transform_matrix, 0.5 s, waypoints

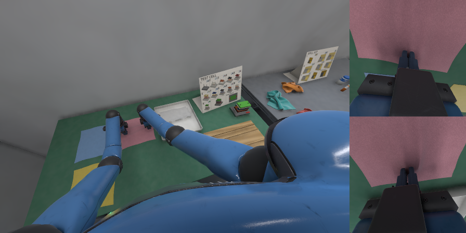R 607 34 814, 1 1 -100, 100 0 1, 8. L 612 216 814, 1 0 -100, -100 0 -1, 6. Base. Head -17 54. Camera 98 -22 1613, 56 -17 -81, -30 -95 0
right matrix: 0.000 1.000 0.006 0.607 1.000 0.000 0.008 0.034 0.008 0.006 -1.000 0.814; gripper: 0.008
left matrix: -0.005 -1.000 0.006 0.612 -1.000 0.005 0.004 0.216 -0.004 -0.006 -1.000 0.814; gripper: 0.006
base: 0.000 0.000 0.000
head: -0.302 0.951

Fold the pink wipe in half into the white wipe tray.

right matrix: 0.001 1.000 0.005 0.607 1.000 -0.001 0.006 0.033 0.006 0.005 -1.000 0.810; gripper: 0.005
left matrix: -0.005 -1.000 0.001 0.612 -1.000 0.005 -0.003 0.216 0.003 -0.001 -1.000 0.811
head: -0.303 0.951
